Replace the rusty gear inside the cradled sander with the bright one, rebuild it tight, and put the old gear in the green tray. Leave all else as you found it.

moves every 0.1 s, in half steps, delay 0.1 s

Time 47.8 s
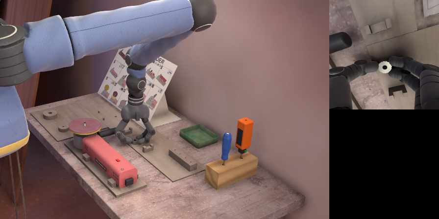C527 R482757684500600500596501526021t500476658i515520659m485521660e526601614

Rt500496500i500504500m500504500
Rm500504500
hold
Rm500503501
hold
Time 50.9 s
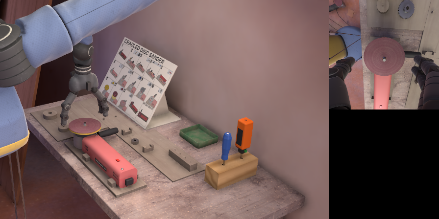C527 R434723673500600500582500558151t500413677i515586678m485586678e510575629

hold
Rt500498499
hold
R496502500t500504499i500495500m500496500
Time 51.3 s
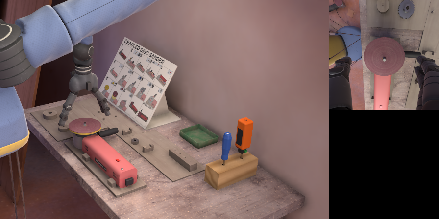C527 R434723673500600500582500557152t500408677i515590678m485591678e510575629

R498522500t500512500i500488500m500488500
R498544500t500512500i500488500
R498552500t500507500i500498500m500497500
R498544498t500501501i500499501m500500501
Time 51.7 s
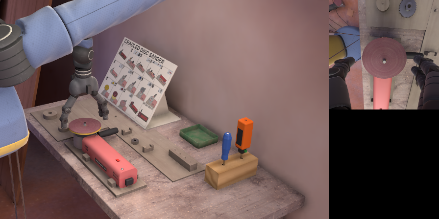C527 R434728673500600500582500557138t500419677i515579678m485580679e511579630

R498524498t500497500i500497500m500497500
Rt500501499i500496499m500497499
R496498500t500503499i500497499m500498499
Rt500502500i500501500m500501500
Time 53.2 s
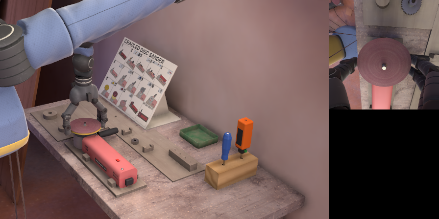C527 R434734673500600500582500557118t500428676i515568678m485568678e511585632

Rt500507501i500495500m500499500
Ri500495501m500497501
Rt500507501i500494501m500495501
Rm500494501
hold
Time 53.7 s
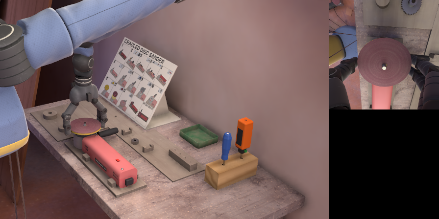C527 R434734673500600500582500557116t500428677i515566678m485567678e511585632

Rm500495500
hold
R496496500
R496480500
R498464500
R498450500e499458482
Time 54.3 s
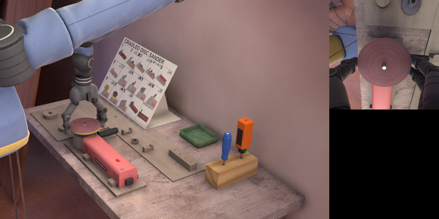C527 R434733673500600500582500557116t500428677i515566678m485567678e511584632

R494444504
R474440530
R452444562
R430464589e439484569
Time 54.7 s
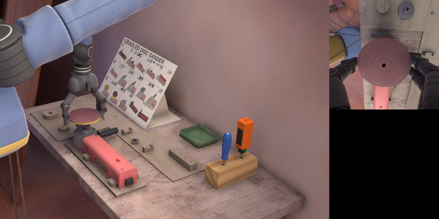C527 R431720677500600500582500557115t500428677i515566678m485567678e506573633

R419484606e426500585
R414496610e422512588
R415498608e420520584
R415498608e421520578
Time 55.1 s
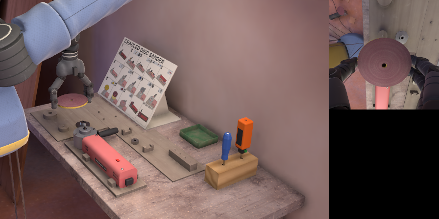C527 R414717699500600499582500557115t500428677i515566678m485567678e488574652

R415502606e415522576
R419524602e415538574
R426550593e421556570
R445584570e436576561
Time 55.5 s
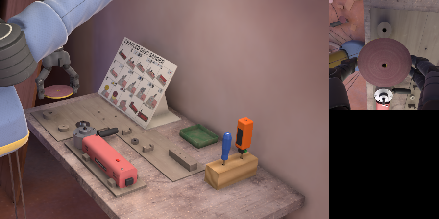C527 R397721720500600499582501557115t500428677i515566678m485567678e469581668

R465604545
R483602519
R494582504
R500554498
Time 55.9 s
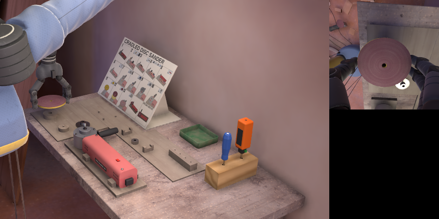C527 R390741729500600499582501558115t500428677i515566678m485567678e462597675

R502532496t500505500i500496500m500497500
R500512496t500502500i500499500m500499500
Rt500499500i500501500m500501500
R500498498t500498500i500502500m500502500
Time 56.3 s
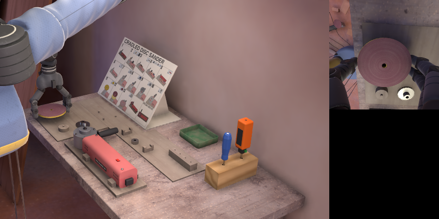C527 R390748729500600500582500557117t500428676i515567678m485567678e462600676

Rt500497500i500503500m500503500
Rt500496500i500504500m500504500
Rt500490500i500512500m500512500
Rt500493500
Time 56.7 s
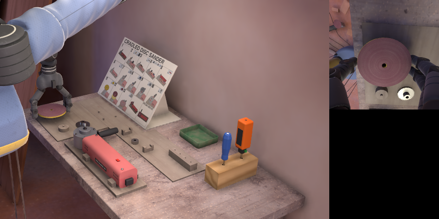C527 R390748729500600500582500557124t500424676i515571678m485571678e462600676

hold
Rm500502500
hold
hold
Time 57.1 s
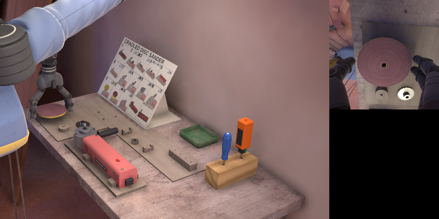C527 R390748729500600500582500557140t500418676i515580678m485580678e462600676

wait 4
R500498498
hold
R500498498
hold
hold
R500470498500504500500t500510500i500492500m500492500
R500438498500510500500t500514500i500489500m500488500
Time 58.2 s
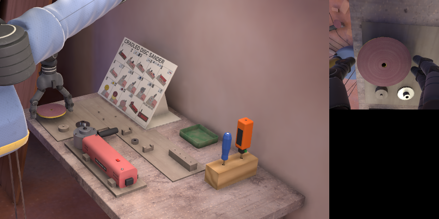C527 R390746729500600500582500557136t500420676i515578678m485579678e463599675

R504406494500532500500i500489500m500488500
R511392483500554500500t500507500i500489500m500488500
R524388468500572500500t500504500i500489500m500488500
R536398449498586500500t500504500i500489500m500488500
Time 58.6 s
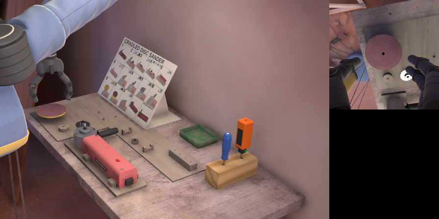C527 R393725726500600501597500525108t500433676i515564678m485563678e471588669

R546416437498592500500t500506500i500488500m500488500
R551436428498592500500t500508500i500490500m500495500
R555452424498592498500t500509500i500495500m500495500e578492438
R556464420498594498500t500509500i500497500m500497500e576498436
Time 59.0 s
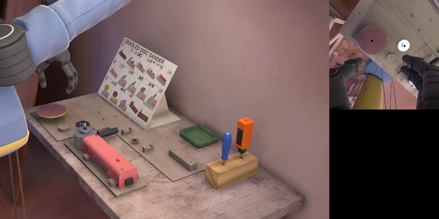C527 R404710712500600501591501459089t500441676i515552678m485553678e488584656

R558476418498594500500t500498500m500498500e575506432
R560484416496594500500t500502501i500494500m500494500e573504429
R564490411496594500500t500504500i500499500m500499500e561474423
R568494407498592498500t500507500i500497500m500497500e562474417
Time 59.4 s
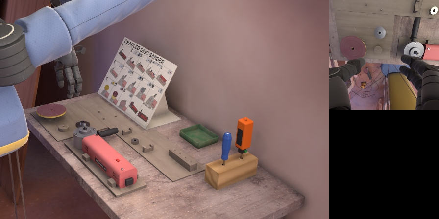C527 R418706694500600501544501410082t500444677i515548678m485549678e503582641

R567496405498586498500t500502500i500502500m500502500e572494409
R566502407498574500500t500501500e568512409
R553512426498556500500e557518424
R534520449498536500500e537522451
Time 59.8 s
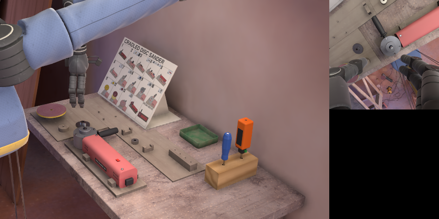C527 R432707676500600501491501400080t500448677i515550678m485550678e517582623

R514516477496518500500
hold
hold
hold
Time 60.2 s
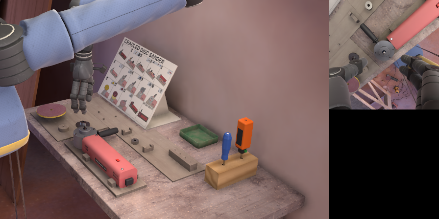C527 R434709673499600500483499402080t500448677i515550678m485550678e519584621

R506476496500506498500t500496500i500505500m500504500
R518456493500512498500t500488500i500513500m500513500e502446468
R543444487500520500500t500480500i500521500m500521500e508422437
R567444481500528500500t500475500i500524500m500524500e522438412
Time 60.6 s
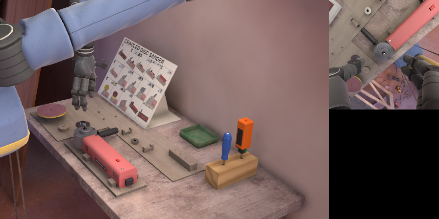C527 R439702671500600500474500403103t500437677i515562679m485562679e519574614

R590450476500538500500t500474499i500526499m500521500e538470391
R608462472500544500500t500483500i500520499m500516500e544490381
R618472470500550500500t500492501m500512500e541500379
R618476470500556498500t500496501m500508500e536506385
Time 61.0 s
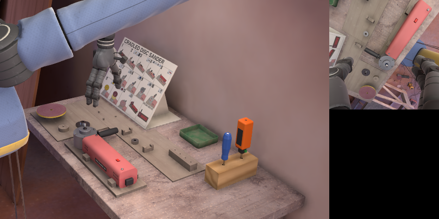C527 R461694666499600500446500416152t500411677i515590678m485586678e528570590

R616482468498560498500t500496499e531512394
R616484470498562498500t500497499m500501500e527514398
R618488470500564498500e517506405
R618490468500566496500e504486417
